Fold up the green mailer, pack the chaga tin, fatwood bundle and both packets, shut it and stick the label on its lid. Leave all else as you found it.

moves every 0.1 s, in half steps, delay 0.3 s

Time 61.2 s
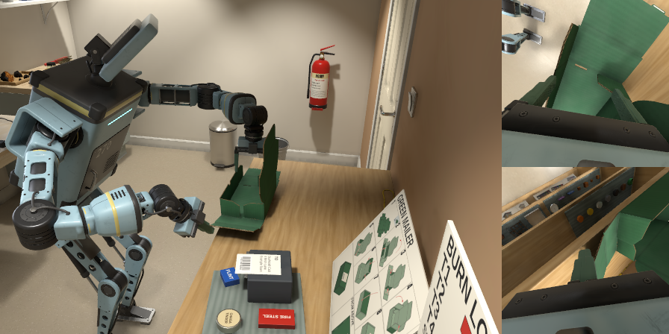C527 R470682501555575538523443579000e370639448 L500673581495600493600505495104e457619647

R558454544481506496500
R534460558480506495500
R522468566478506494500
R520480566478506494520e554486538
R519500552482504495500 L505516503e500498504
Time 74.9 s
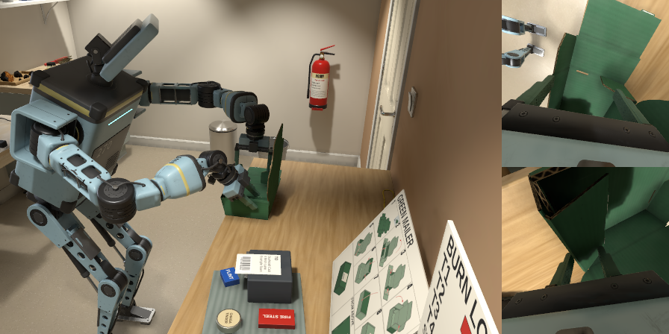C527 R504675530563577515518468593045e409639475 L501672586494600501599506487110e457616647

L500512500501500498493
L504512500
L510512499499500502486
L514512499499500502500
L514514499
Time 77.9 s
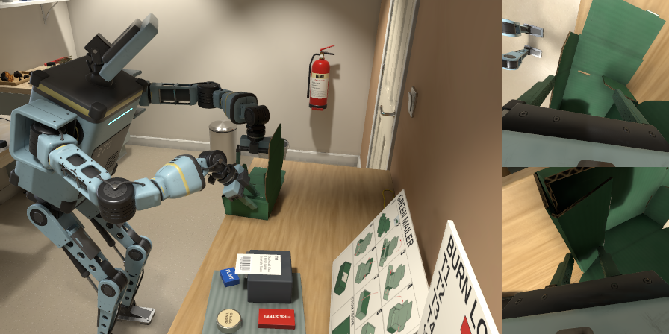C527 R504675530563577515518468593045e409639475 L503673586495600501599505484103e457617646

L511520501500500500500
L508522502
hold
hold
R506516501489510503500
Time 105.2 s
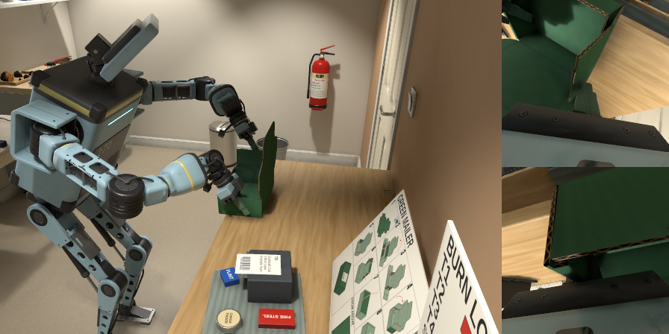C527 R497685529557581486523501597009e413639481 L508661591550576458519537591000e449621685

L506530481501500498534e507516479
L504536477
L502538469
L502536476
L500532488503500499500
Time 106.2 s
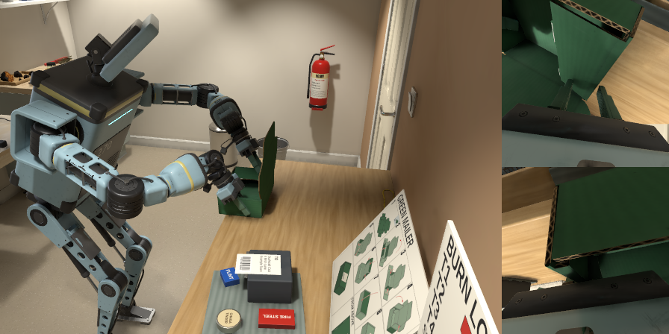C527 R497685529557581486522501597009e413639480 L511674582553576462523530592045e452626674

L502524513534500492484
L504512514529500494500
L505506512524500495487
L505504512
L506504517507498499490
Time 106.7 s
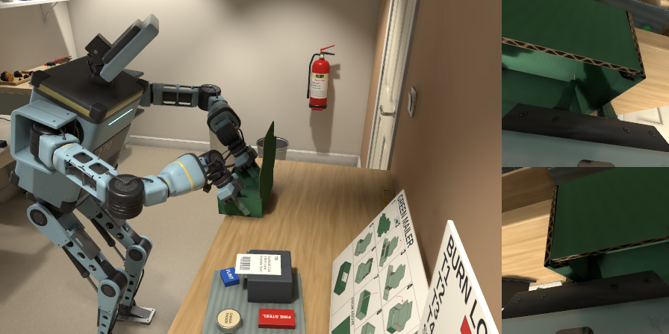C527 R497685529558581487522501598009e413639480 L511683583559580488524497597032e455625663

L506506517508496498490
L506506513508496498490
L504506509507498499490
L503506506
hold
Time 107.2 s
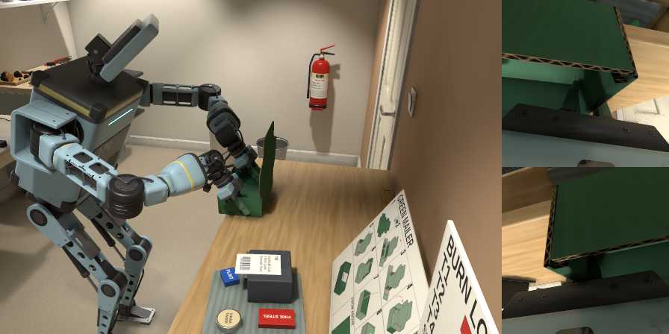C527 R497686530557581487522501598009e413639481 L511683585561579494525489596022e456624661

hold
L502516504504498500496
L501528505504496500500
L501538507
L500542509504496500510
L501530505503498499505
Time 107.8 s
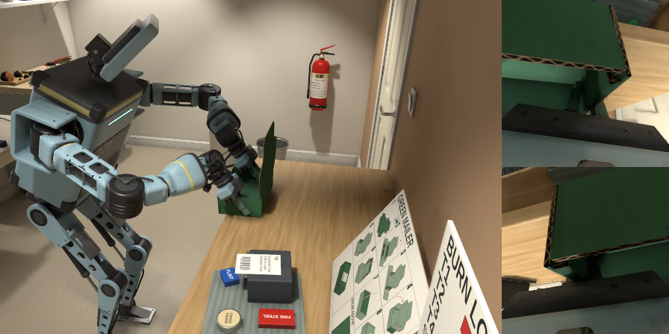C527 R497686529557581487522501598009e413639481 L511683586561579495524488596016e456624661

R504500498500498496500
L502524504
hold
hold
hold
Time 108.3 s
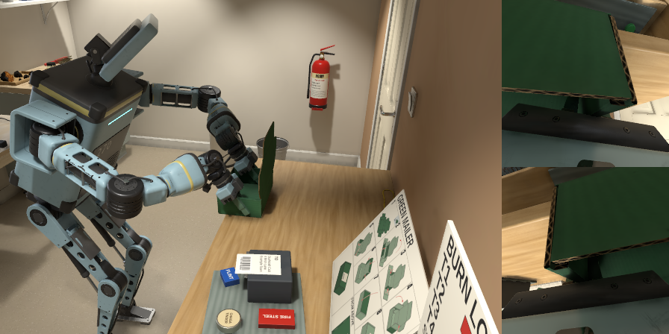C527 R497686529557581486522501597009e413639481 L511686587560580497523487596020e456625660

hold
R503500499499500497523 L503508499489500499497
R498492499497500498500 L500496496479500500500
R476460505499500502500 L502494497479500500483
R452426512501500505500e496462479 L501496498485500498500
R435416509504500509500e493456473
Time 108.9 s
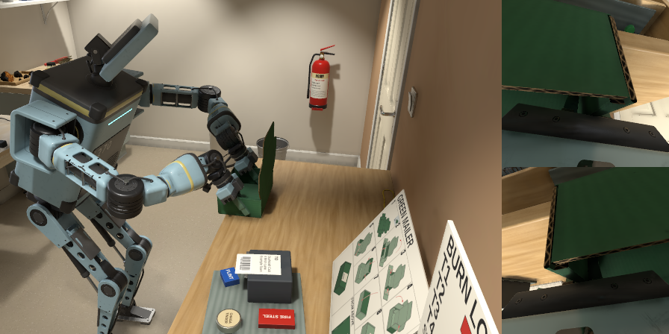C527 R497686529557581486523501597014e413639481 L511686586559581495523489597017e456626661

R426424504503500511500e489462471 L499498497
R413442494503500511500e479474465 Le502494501
R411456491503500511500e474482465
R442478492e482490476
R481494496 L500502500499500502500
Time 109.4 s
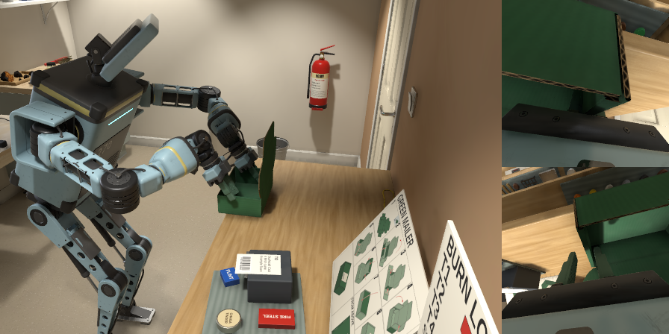C527 R484669531553584487523501597032e412631475 L511685586559580487522499597009e455627665

hold
hold
hold
B502497500
B505492500
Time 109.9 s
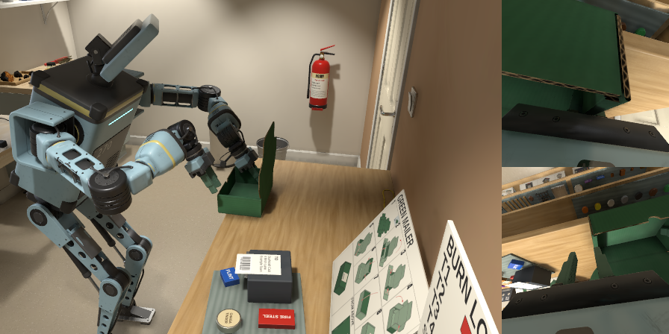C527 R472663530549587488523500597032e408628470 L511685586558580487523499597009e455626665

B508486500
L500500496 B511480501
R499502497 B514476501
B517472501
B519469501
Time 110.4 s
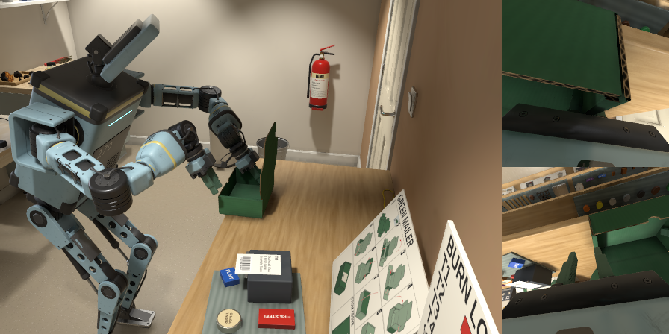C527 R473663526548587488523501597032e409628466 L512685583559580487523500597009e456626662

B520467502
B521466502
B521465502
B520465502
B519467501
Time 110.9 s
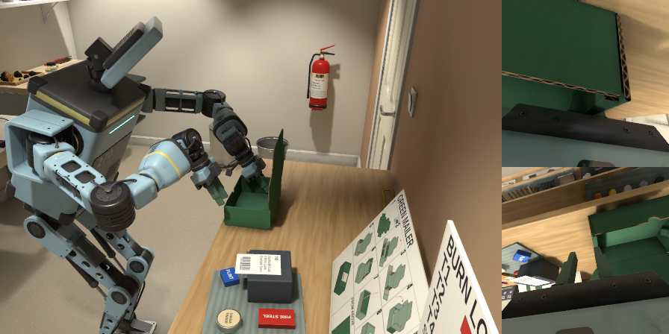C527 R479663509549587489522501598032e416628449 L518685566559580487522499598009e462626645

B518470501
B517473501
B514477501
B511481501
B508487501
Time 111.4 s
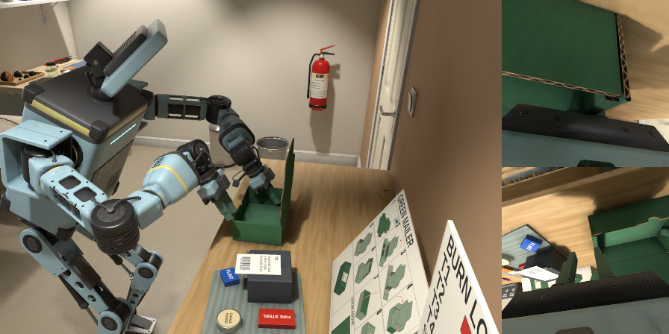C527 R486663489549587489521500598032e423628429 L525685546559580488521499598009e468626625

L499498502498500499500 B505493501
hold
hold
hold
hold
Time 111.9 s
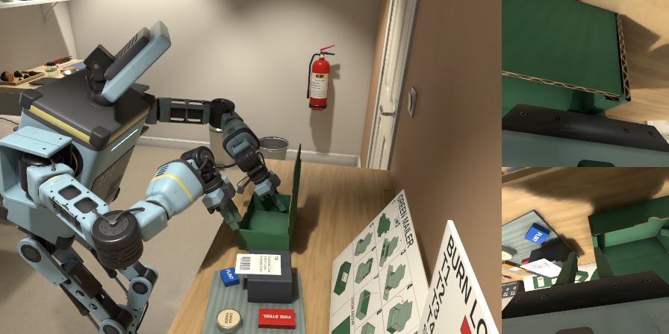C527 R490663479549587489521500598032e428628419 L529685536559580488521499598009e471626615

hold
hold
hold
R497500457501498505540 L467500506
R494502414501496510540 L433500513
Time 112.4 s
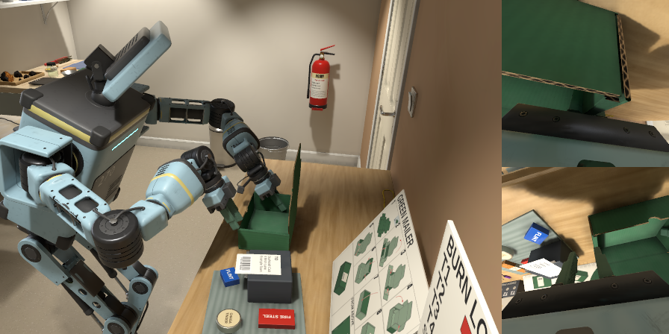C527 R490663480549587489521500598032e428628419 L529685537559580488521500598009e471626615

R492502397503496511540 L421498513500502500500
R494502398503496511536 L427500511e492498526
R494502398500498512500 L456502509
R493502399500498512500 L486500504500500500523
R495502400503496511500e452486468
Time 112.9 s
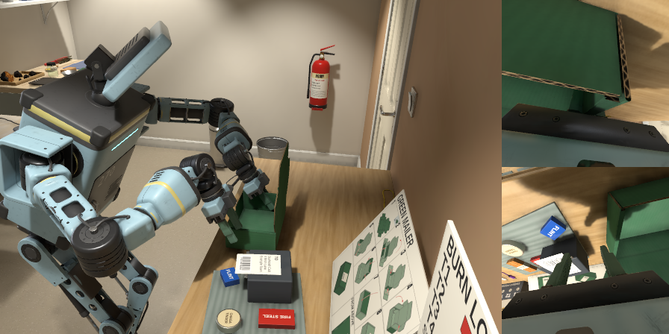C527 R489663465544589491519500598062e419628410 L517685539559580487522500598009e470627620

R495500400503496511500e454484472 L498492499500500500525
R494500398501496510500e460488477 L490456501
R493502399500496512500e464492482 L480418507
R493508404502498513500e475494488 L475402516501500505500
R494512414501498510500 L480406528503500511500
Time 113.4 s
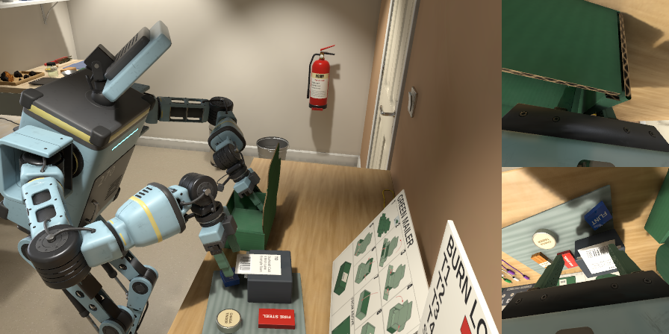C527 R487663437534594495515500599083e404625400 L512684540559580487522500598036e469626622

R497508448 L494424552504500514500
R500502484 L507442577503500515500
R500498500500500500500 L515460596504500516500e463474573
L519470600504500516500e459482571
R500500500 L520472599503500515500e458488566
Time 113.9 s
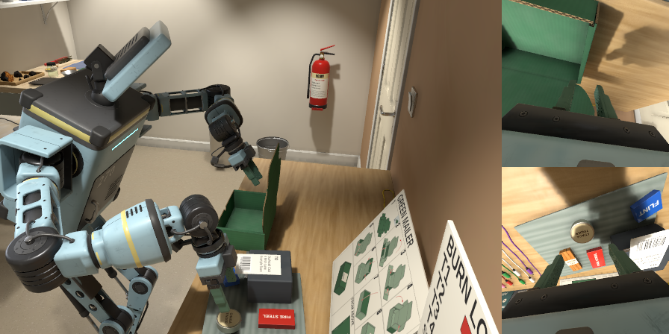C527 R486665413526597497513500599083e398623397 L507661546554583488522500598036e467614630

Re500496500 L520472599503500515500e459488555
L521472601504500516500
L518474593504500514500
L511488557504500509500
hold
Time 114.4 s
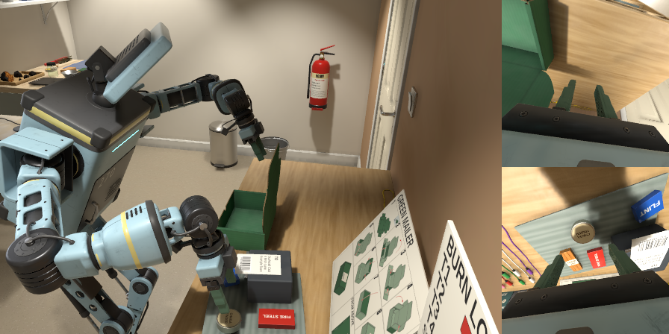C527 R486665413525597497512500599083e398624397 L511651574540591491522500598036e456609648

L500500500
hold
hold
hold
R499500502
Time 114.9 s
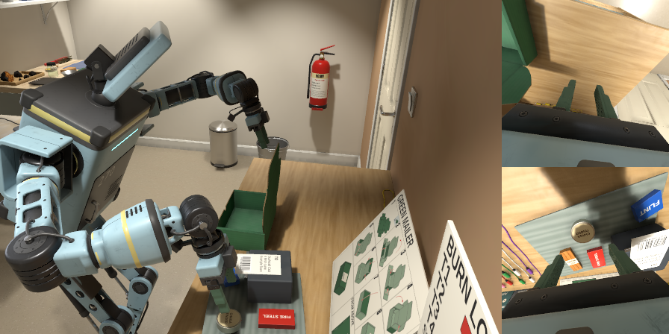C527 R486665413526597497513500599083e398623397 L514648586533594493522500598036e452608653

L500500500
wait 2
R497536501
R497572501
R498586499
R500578500
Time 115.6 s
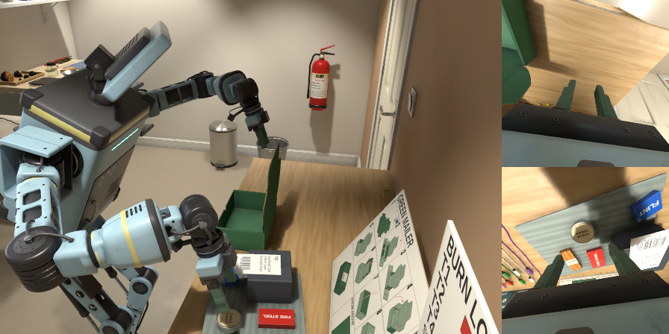C527 R486665414526597497513500599083e398623397 L514648587534594493522500598036e452608654

R500560500
R500538500
R500518500
R500506500
hold
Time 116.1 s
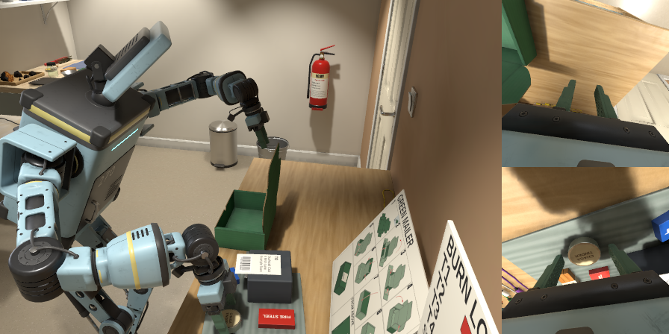C527 R485685414526597497512500599083e396630397 L514648587534594493522500598036e451608654

R500504500500500500460
R500504500502500501460
R500504500502500501460
R501504503502500501460
R500504504500500500490
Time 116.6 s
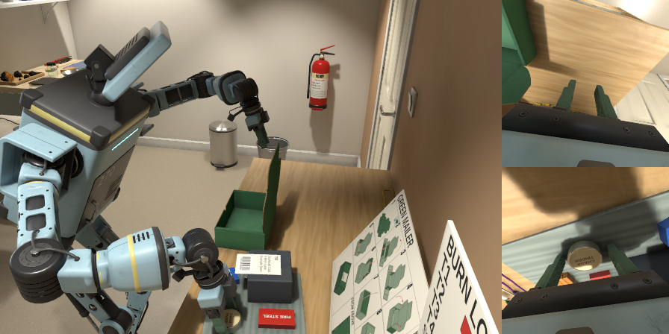C527 R485687414526597496513501599073e396631397 L514648587534594493522500598036e451608654

R501504503500500500490
R499504502502500501490
hold
hold
hold
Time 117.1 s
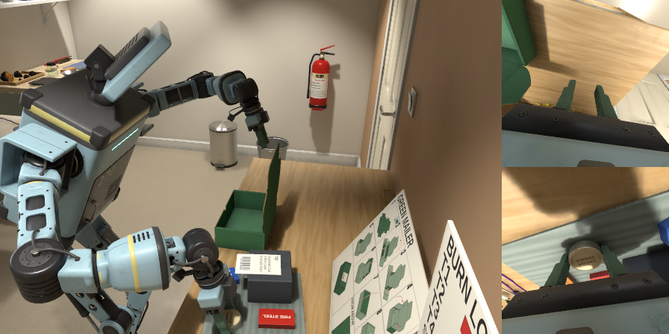C527 R485687414526597496513501599057e396631397 L514648587534594493522500598036e452608654

hold
R497462517500500496500
R495422536498500487500e487472490
R494408554496502479500e485470489
R493422572496502475500e490484494 L499500502
R500436585494502474500e506492501
R509448593495504476500e529496510
R520464599496504479500e553506523
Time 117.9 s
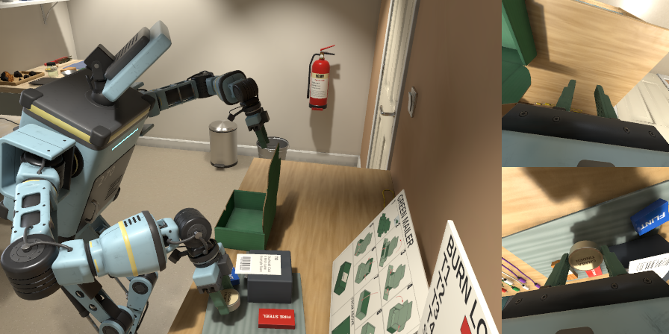C527 R484673421534594494513501599057e394627396 L514648587534594493522500598036e452608654

R527474603496502482500e566508533
R528482604498502487500e574508540
R528488604499502493500e581508551
R528490604501502498500e584506562
R530488605502502501500e584500571
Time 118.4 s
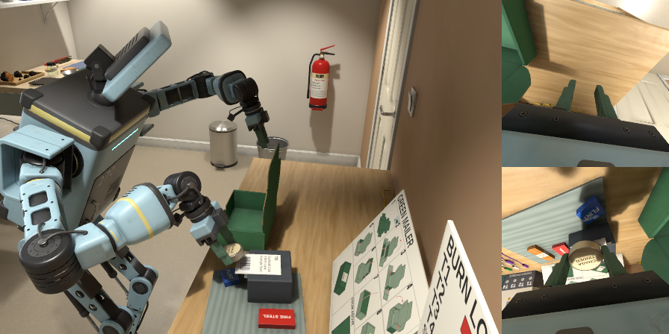C527 R488660447554584489517502599057e404627400 L514648587534594493522500598036e451608654

R528490604503502506500e582496579
R524494603504502514500e578492586
R524500603505502519500e570492591
R526508604507502520500e561496595
R526526600508502523500e554502600
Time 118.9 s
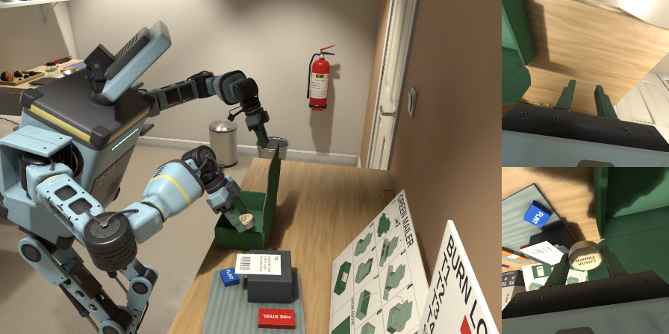C527 R496657476554583488519501598057e427627418 L514648587534594493522500598036e451608654

R525544593506502526500
R524564578505500524500
R520580562505500519500
R511596536505500512500
R505600515
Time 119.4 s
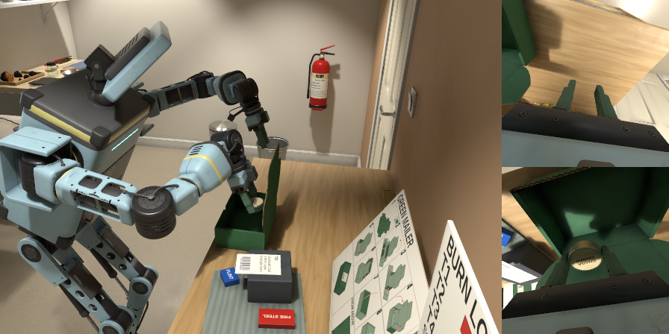C527 R503663504534594492522501598057e443627445 L514648587534594493522500598036e451608654

R502580501501500498500e492534502
R501546498
R501520498
hold
hold
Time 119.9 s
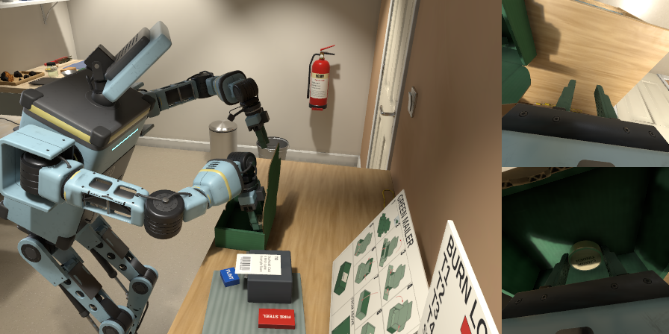C527 R506686513525597494522500598057e444638456 L514648587534594493522500598036e451608654

R498506499502500501510
hold
hold
hold
R500498496500502500495
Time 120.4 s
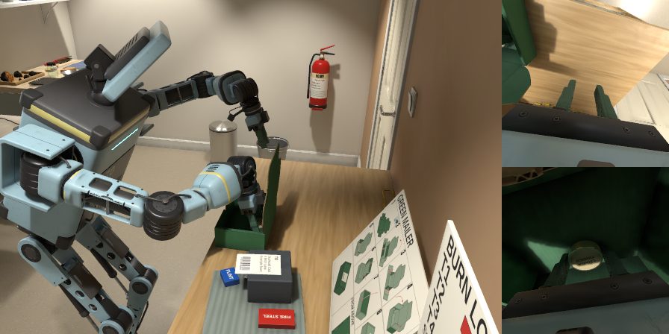C527 R506688513526597495522500598066e444638456 L514648587534594493522500598036e451608654

R500462496
R499418493
R494404471503498499500
R487420446506496501500
R483438426512496500500e478478418
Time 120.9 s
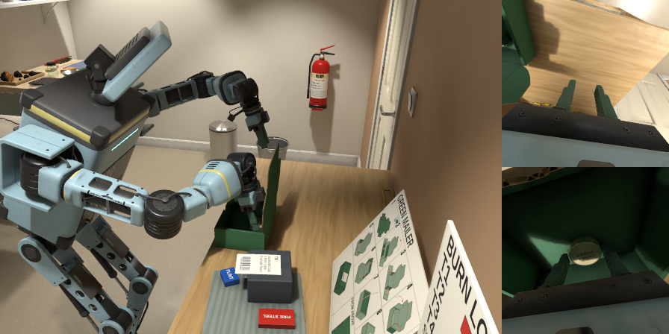C527 R506682512526596494522500597062e444637456 L514648587534594493522500598036e451608654

R481454413514496499500
R480466406514494499500
R481472404514494499500
R482476402512494500500
R485478402510494499500
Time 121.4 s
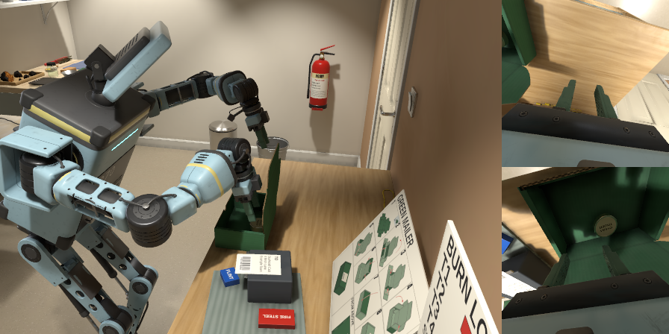C527 R502664494527596504519491598062e440630438 L514648587534594493522500598036e451608654

R486482400508496498500e445494434
R486484400505494499500e446492442
R487484398503494499500e447486447
R488486399502494501500
R490488396498494499500
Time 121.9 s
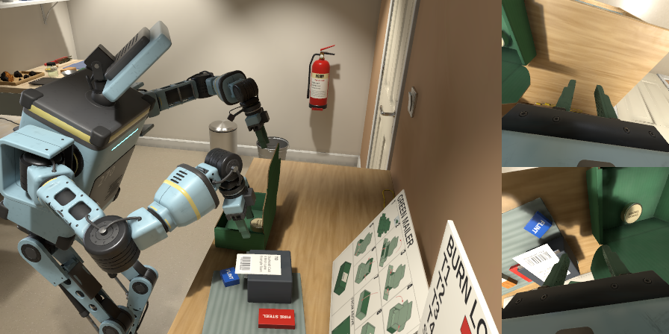C527 R497658467528595515513481597062e425630417 L514648587534594493522500598036e451608654

R493492395497494498500
R499498396494494499500
R509504395491496500500
R520512396488496500500
R528518398488494500500
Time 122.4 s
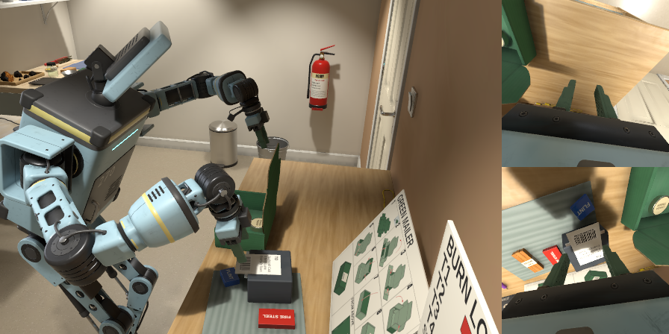C527 R494654438528595517507481598062e412627405 L514648587534594493522500598036e451608654

R535524402486494501500
R538528404484494500500e528486516
R539534407484494500500
R534534416484496500500
R522522450
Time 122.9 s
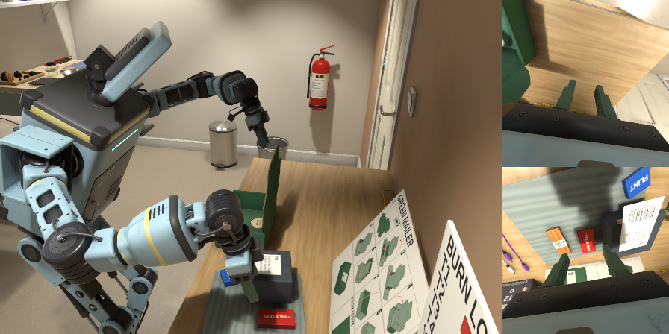C527 R501659410526596508501491600062e411626404 L514648587534594493522500598036e451608654

R509506484496498500500
hold
hold
hold
hold
